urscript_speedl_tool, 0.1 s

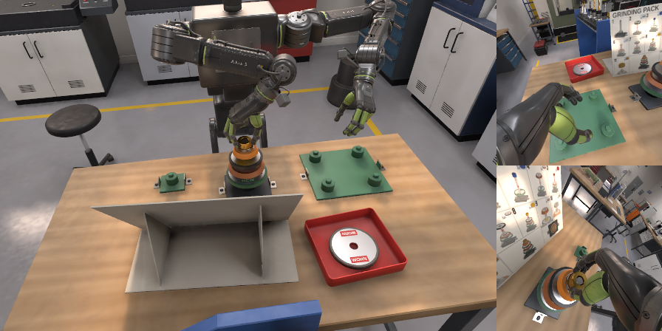R -31 533 715, 0 100 0, -99 0 -11, 30, tips 16 24 124, 25 67 125, 7 72 125, -10 43 56, -22 42 50. L 273 569 834, -46 88 -10, -22 0 98, 62, tips 15 -8 124, 24 -85 125, 6 -85 126, -10 -40 66, -21 -40 59. Base. Camera 723, -3 66 75, 100 4 0

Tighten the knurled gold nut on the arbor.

speedl(in_tool([-0.003, 0.001, 0.001, 0.00, 0.01, 0.54]), a=5) # right
rq_move(214) # right
set_thumb([0.002, 0.017, -0.011]) # right
set_index([-0.001, -0.017, -0.004]) # right
set_middle([0.001, -0.010, -0.005]) # right
set_ring([0.000, 0.000, 0.000]) # right
set_little([0.000, 0.000, 0.000]) # right
speedl(in_tool([0.000, 0.000, 0.000, 0.00, 0.00, 0.00]), a=5) # left
rq_move(91) # left
set_thumb([0.000, 0.000, 0.000]) # left
set_index([0.000, 0.000, 0.000]) # left
set_middle([0.000, 0.000, 0.000]) # left
set_ring([0.000, 0.000, 0.000]) # left
set_little([0.000, 0.000, 0.000]) # left
set_base([0.000, 0.000, 0.00])
